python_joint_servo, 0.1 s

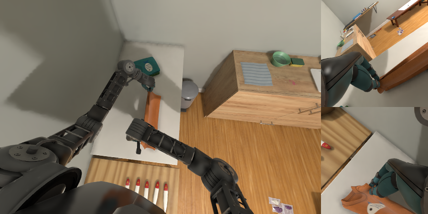R joints 38 -3 -87 95 43 -86 -19, 223 160 125, 15 -37 -92, -35 85 -40, 0, tips 14 39 125, 22 51 126, 4 51 125, -13 47 121. L joints 14 21 0 86 56 -86 -67, 521 276 125, 0 -2 -100, -38 93 -2, 0, tips 15 -39 125, 20 -53 126, 3 -45 124, -12 -47 122. Torso joints 496. Base. Camera 209 26 834, 32 17 -93, 47 -88 0
right.servo_j([0.671, -0.050, -1.517, 1.665, 0.754, -1.499, -0.337])
right.gripper.move(0.000)
right.move_thumb(0.014, 0.039, 0.125)
right.move_index(0.022, 0.051, 0.126)
right.move_middle(0.004, 0.051, 0.125)
right.move_ring(-0.013, 0.047, 0.121)
left.servo_j([0.247, 0.369, -0.008, 1.498, 0.985, -1.494, -1.168])
left.gripper.move(0.000)
left.move_thumb(0.015, -0.039, 0.125)
left.move_index(0.020, -0.053, 0.126)
left.move_middle(0.003, -0.045, 0.124)
left.move_ring(-0.012, -0.047, 0.122)
torso.move(0.496)
base.move(0.000, 0.000, 0.000)

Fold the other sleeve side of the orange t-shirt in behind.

right.servo_j([0.661, -0.084, -1.538, 1.611, 0.737, -1.480, -0.338])
right.move_thumb(0.019, 0.075, 0.107)
right.move_index(0.018, 0.029, 0.115)
right.move_middle(0.004, 0.041, 0.120)
right.move_ring(-0.013, 0.048, 0.121)
left.servo_j([0.253, 0.387, -0.043, 1.490, 0.931, -1.498, -1.146])
left.move_thumb(0.020, -0.072, 0.107)
left.move_index(0.019, -0.032, 0.117)
left.move_middle(0.005, -0.039, 0.120)
left.move_ring(-0.012, -0.048, 0.122)
